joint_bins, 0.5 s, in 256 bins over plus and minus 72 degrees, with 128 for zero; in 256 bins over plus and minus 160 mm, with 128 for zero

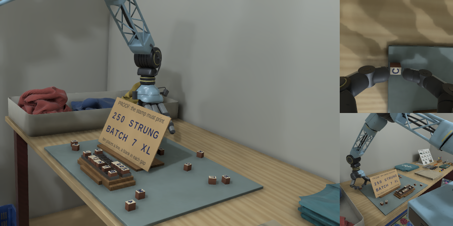R joints -17 56 13 82 -20 44 116, 772 346 29, 2 -8 -100, 23 -97 8, 20, tips 0 -23 158, 30 124 157, 0 20 161, -30 123 158. Torso joints 514. Base. Camera 288 -922 443, 40 88 -25, 92 -39 8

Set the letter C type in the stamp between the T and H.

128 128 128 128 128 128 128 0 128 130 127 128 128 128 128 124 127 128 128 128 128 128 128 128
